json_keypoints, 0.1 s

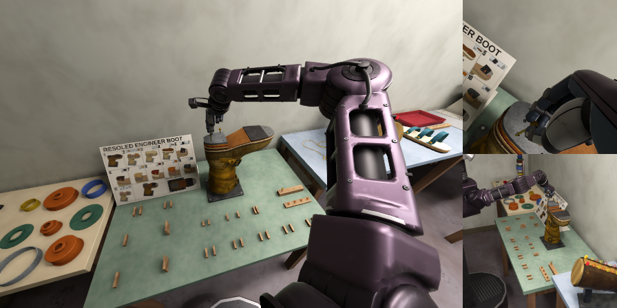R 577 -219 381, -1 13 -99, 96 -26 -4, 2, tips 13 31 104, 20 46 105, 6 47 105, -8 36 47, -18 35 43. Base. Camera 124 -45 681, 66 -38 -65, -50 -87 0
{"arm": {"points": [578.1, -234.4, 500.1, 565.9, -216.3, 381.6, 587.4, -222.1, 380.6], "thumb": [12.6, 31.4, 103.6], "index": [19.9, 45.8, 104.9], "middle": [5.6, 46.8, 104.9], "ring": [-8.4, 36.0, 47.3], "little": [-18.4, 35.3, 43.2]}, "base": [0.0, 0.0, 0.000]}

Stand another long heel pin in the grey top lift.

{"arm": {"points": [582.3, -239.7, 494.4, 571.3, -221.9, 375.8, 590.5, -227.2, 374.9], "thumb": [13.1, 37.5, 101.5], "index": [19.5, 43.3, 104.0], "middle": [5.3, 42.8, 103.2], "ring": [-8.4, 36.2, 47.1], "little": [-18.1, 35.4, 43.1]}}
